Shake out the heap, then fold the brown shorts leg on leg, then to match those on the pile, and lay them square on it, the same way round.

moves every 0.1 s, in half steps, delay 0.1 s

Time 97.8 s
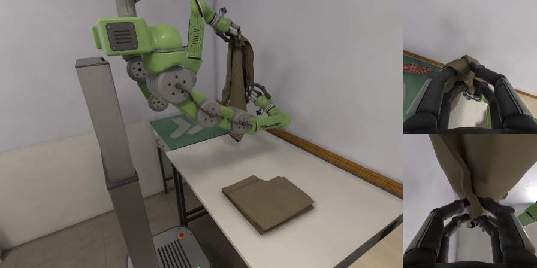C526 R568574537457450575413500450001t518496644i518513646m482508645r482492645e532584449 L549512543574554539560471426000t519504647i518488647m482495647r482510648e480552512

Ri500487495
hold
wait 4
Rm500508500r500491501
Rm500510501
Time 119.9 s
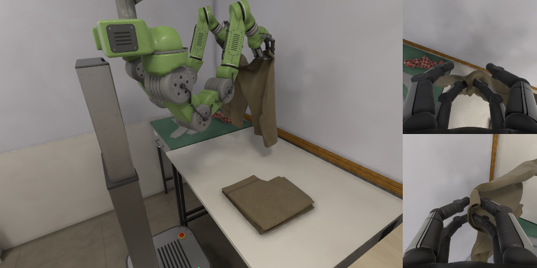C526 R581529513562567540439574470000t519494645i518510646m482510645r482495644e518555460 L549528571564569534565476428059t518537646i518463647m482495647r482510648e479552530

hold
hold
hold
hold
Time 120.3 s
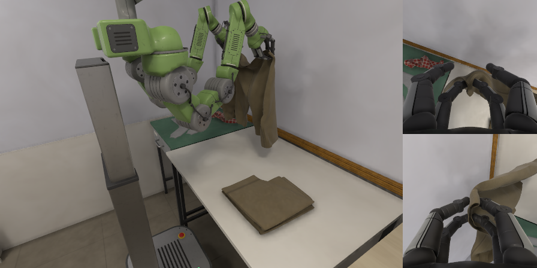C526 R581529513562567540439574470000t519494645i518510646m482510645r482495644e518555460 L549528571564569534565476428059t518537646i518463647m482495647r482510648e479553530

hold
hold
hold
hold
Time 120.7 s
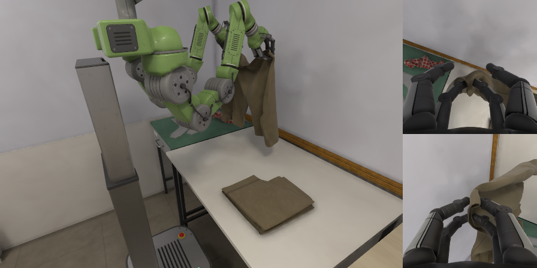C526 R581529513562567540439574470000t519494645i518510646m482510645r482495644e518555460 L549528571564569534565476428059t518537646i518463647m482495647r482510648e479553530

hold
hold
hold
hold
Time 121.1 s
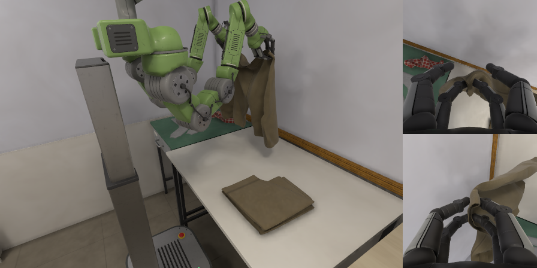C526 R581529513562567540439574470000t519494645i518510646m482510645r482495644e518555460 L549528571564569534565476428059t518537646i518463647m482495647r482510648e479553530

hold
hold
hold
hold
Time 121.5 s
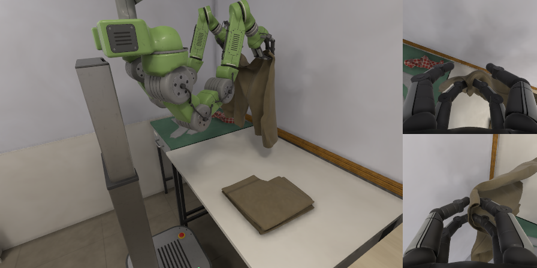C526 R581529513562567540439574470000t519494645i518510646m482510645r482495644e518555460 L549528571564569534565476428059t518537646i518463647m482495647r482510648e479553530

hold
hold
hold
hold
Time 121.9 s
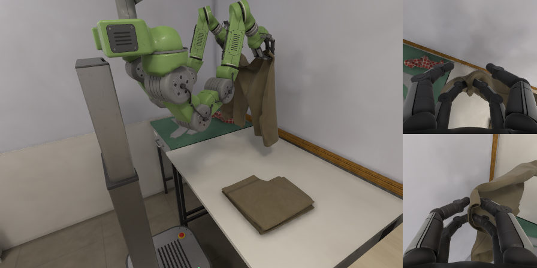C526 R581529513562567540439574470000t519494645i518510646m482510645r482495644e518555460 L549528571564569534565476428059t518537646i518463647m482495647r482510648e479553530

hold
hold
hold
hold
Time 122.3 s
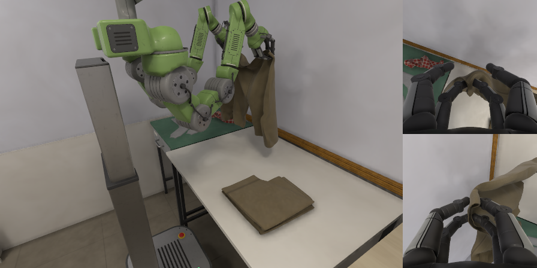C526 R581529513562567540439574470000t519494645i518510646m482510645r482495644e518555460 L549528571564569534565476428059t518537646i518463647m482495647r482510648e479552530

hold
hold
hold
hold
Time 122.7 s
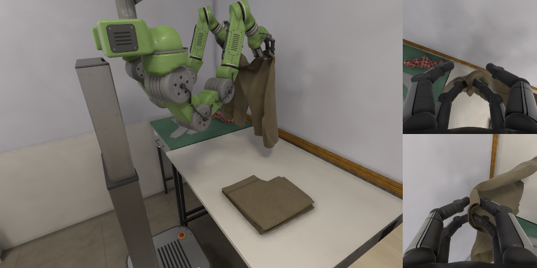C526 R581529513562567540439574470000t519494645i518510646m482510645r482495644e518555460 L549528571564569534565476428059t518537646i518463647m482495647r482510648e479553530

hold
hold
hold
hold
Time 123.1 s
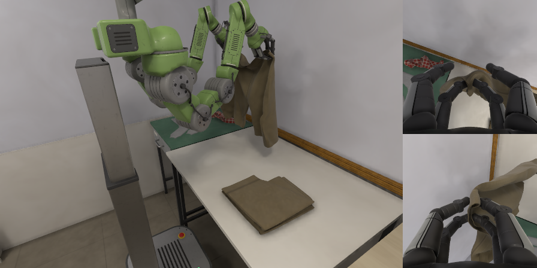C526 R581529513562567540439574470000t519494645i518510646m482510645r482495644e518555460 L549528571564569534565476428059t518537646i518463647m482495647r482510648e479553530

L496498499496496499500
L496498502492494497500
R499496494 L495498505489492495500
R501496494 L495498507485488494500
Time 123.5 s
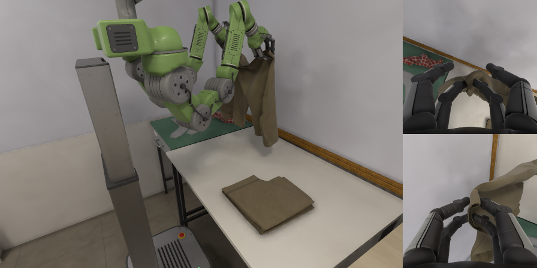C526 R581529512562567540439574470000t519494645i518510646m482510645r482495644e518555460 L549528572564570533567472431059t518537646i518463647m482495647r482510648e479552531

L493498509483486492500e495494511
R501498494 L493498511481484492500e491492511
R501498492500502498500 L491498511479482491500e494494515
R503498492 L491498511476482489500e499498520
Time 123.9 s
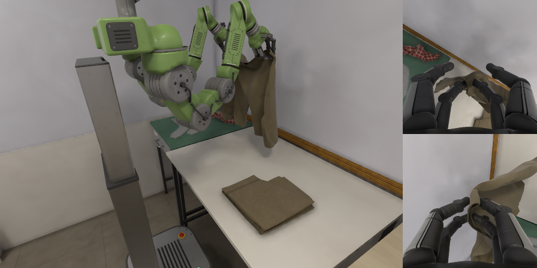C526 R581529512562567540439574471000t519494645i518510646m482510645r482495644e518555460 L548528574564571530572459444059t518537646i518463647m482496647r482510648e478551533

R503498494 L492496513474480489500e499498524
R503496494 L492496515474480489500e503498522
R503498494e504498498 L492498515474480489500e501502524
R503496492500500498500 L492498515474480489500
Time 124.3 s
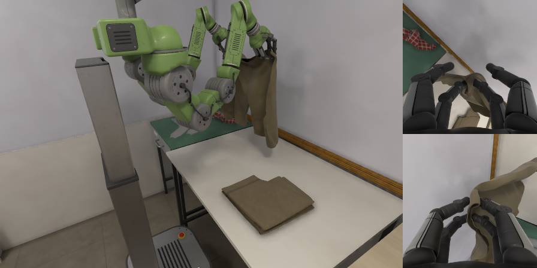C526 R582529511563567539439574471000t519494645i518510646m482510645r482495644e519555460 L547529578566571526575444465059t518537646i518463647m482496646r482511648e477551537

R503496490 L490498515474480489500
R501496492 L491498511474480489500
R501496492 L491500511477482491500
R501498494 L493498511481484492500
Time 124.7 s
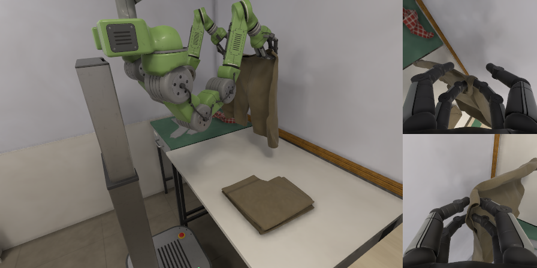C526 R583529510563567539440574471000t519494645i518510646m482510645r482495644e519555459 L546529582567570522573433488059t518537646i518463647m482496646r482511648e476552542

R501498494 L493498511483484492500
R501498494 L495498507485488494500
R501496492500502498500 L495498505487490496500
R501496492 L495496505492492497500
